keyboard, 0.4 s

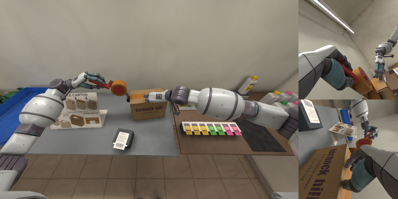R 28 522 517, -11 72 68, -99 -14 -1, 40, tips 20 28 153, 34 88 154, 9 88 154. L -317 405 539, 85 48 22, -47 87 -10, 16, tips 21 -37 153, 33 -73 154, 10 -74 155. Base. Head 0 46. Camera 1533, 0 72 70, 100 0 0

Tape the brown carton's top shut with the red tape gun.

R> z3 L> d12 r8 w1 x15
